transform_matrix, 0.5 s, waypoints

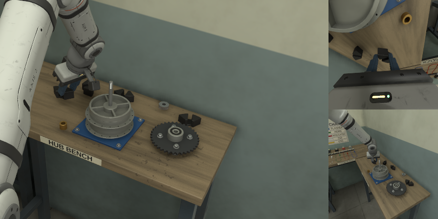R 599 413 894, 6 45 -89, -99 15 0, 30. Camera -81 -366 1581, 69 43 -59, 59 -80 11
matrix: -0.132 -0.989 0.063 0.599 -0.882 0.146 0.448 0.413 -0.453 0.004 -0.892 0.894; gripper: 0.030

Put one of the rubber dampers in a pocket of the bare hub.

matrix: -0.185 -0.979 0.090 0.673 -0.873 0.206 0.443 0.344 -0.452 0.003 -0.892 0.965; gripper: 0.025
